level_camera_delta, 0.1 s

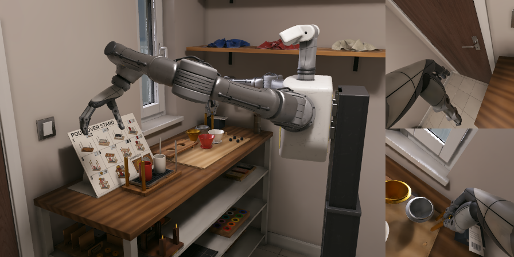R 121 551 2303, 0 100 0, -85 0 52, 4, tips 17 40 134, 25 57 135, 6 64 136, -11 45 62. L -302 334 1195, 0 100 0, 90 0 43, 104, tips 9 10 133, 25 -112 135, 7 -113 135, -11 -113 131. Base. Camera 1564, 0 27 96, 100 1 0

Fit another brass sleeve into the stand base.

R497471495500500500496t500514495i499496499m500490495r500501499 L500500500 B500500500
